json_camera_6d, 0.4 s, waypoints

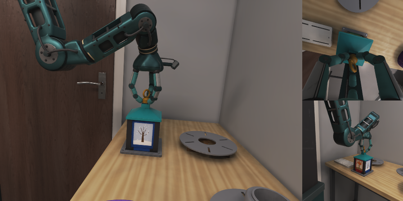R -16 -5 570, -7 98 18, -32 15 -93, 21, tips 0 -19 151, 16 9 151, -17 10 151. Base. Camera 275, 7 -98 -19
{"arm": {"position": [-0.016, -0.005, 0.570], "rotation": [0.944, 0.121, -0.306, -0.322, 0.150, -0.935], "gripper": 0.021, "thumb": [0.000, -0.019, 0.151], "index": [0.016, 0.009, 0.151], "middle": [-0.017, 0.010, 0.151]}, "base": [0.000, 0.000, 0.000]}

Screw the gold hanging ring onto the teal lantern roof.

{"arm": {"position": [-0.017, -0.006, 0.570], "rotation": [0.466, 0.197, -0.862, -0.882, 0.025, -0.471], "gripper": 0.006, "thumb": [0.000, -0.016, 0.150], "index": [0.014, 0.008, 0.150], "middle": [-0.014, 0.008, 0.150]}, "base": [0.000, 0.000, 0.000]}
